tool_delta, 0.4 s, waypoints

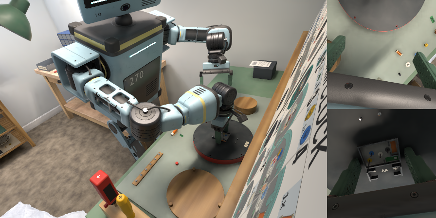R 146 598 608, -2 100 2, -59 0 -81, 70. L 157 466 767, -10 94 -33, -99 -5 14, 110. Base. Camera 651, -10 57 82, 98 18 0

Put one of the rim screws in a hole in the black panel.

R491507479500500497500 L500500500
